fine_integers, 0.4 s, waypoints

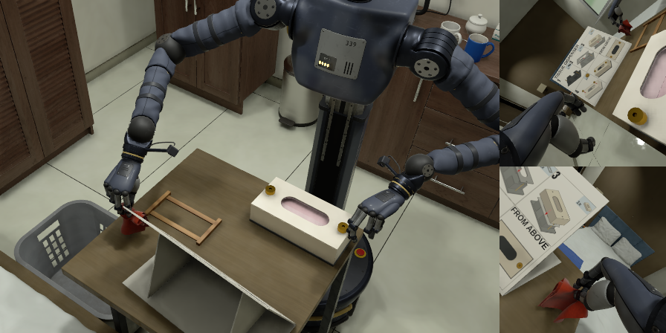R 610 -374 889, 23 2 -97, 96 13 23, 0, tips 18 38 125, 26 51 126, 6 48 125, -10 43 56, -22 42 51. L 419 221 932, 42 0 -91, -74 58 -34, 50, tips 15 -14 124, 23 -79 125, 6 -80 125, -10 -41 66, -22 -39 59. Base. Camera 1347 292 1974, -67 -29 -69, -44 90 5
60969,-37440,88864,19496,22360,2532,0,1752,3759,12483,2609,5073,12587,629,4768,12527,-975,4313,5573,-2208,4194,5059,41924,22092,93158,-12539,24373,-2791,5015,1472,-1448,12385,2349,-7942,12495,614,-7983,12499,-1021,-4060,6637,-2167,-3939,5913,0,0,0

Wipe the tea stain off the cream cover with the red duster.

67294,-37976,81439,20406,22560,1619,4,2008,7454,10553,1887,3411,11778,427,3106,11417,-984,4333,5564,-2148,4114,5135,41996,22122,93089,-12544,24383,-2794,5124,1460,-1462,12386,2348,-7959,12496,611,-8004,12504,-1023,-4064,6654,-2134,-3933,5850,2,1,2
